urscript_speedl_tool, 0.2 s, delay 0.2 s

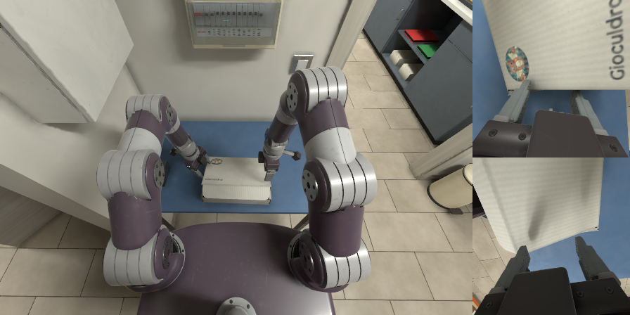R 128 734 400, 0 100 1, -1 -1 100, 77. L -150 814 448, 25 97 0, -39 10 -92, 67. Base. Head 0 58. Camera 915, 0 85 53, 100 0 0

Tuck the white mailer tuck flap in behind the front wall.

speedl(in_tool([0.132, -0.064, -0.006, -0.15, 0.06, 0.04]), a=5) # right
rq_move(47) # right
speedl(in_tool([0.000, 0.000, 0.000, 0.00, 0.00, 0.00]), a=5) # left
rq_move(74) # left
set_base([0.000, 0.000, 0.00])
set_head([0.00, 0.00])
